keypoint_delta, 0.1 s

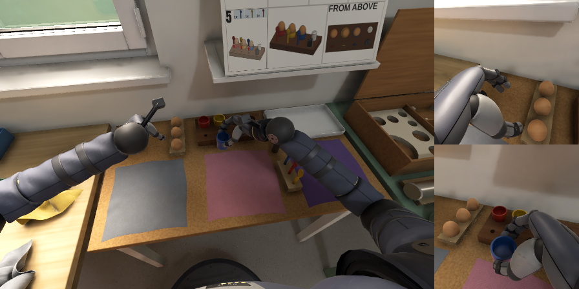R 24 515 434, -59 81 -3, -14 -7 99, 40, tips 16 18 124, 23 73 125, 6 73 125, -10 42 56, -22 42 51. L -213 486 437, 27 86 43, 76 8 -64, 64, tips 15 -7 124, 24 -86 125, 6 -86 125, -9 -40 66, -21 -39 60. Base. Head -10 52. Camera 609, 0 79 62, 100 0 0

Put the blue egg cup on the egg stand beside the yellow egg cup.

R527498526496500518503502489t501515497i499493498m500492498r500500500l500500501 L500500500503501497496500503t500501500i500500500m500500500r500500500l500500500
